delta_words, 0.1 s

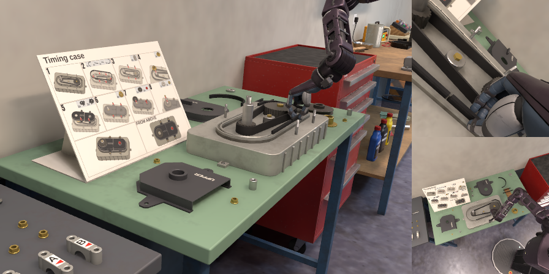R 294 369 1291, 2 100 5, -85 -1 52, 7, tips 12 30 105, 20 51 105, 6 49 105, -8 35 50, -18 34 45. Base. Camera 455, 2 33 94, 100 -7 0

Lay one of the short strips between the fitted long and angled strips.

R up 5 away 1 open 10t500495500i500502500m500506501r500500503l500500501 B500500500
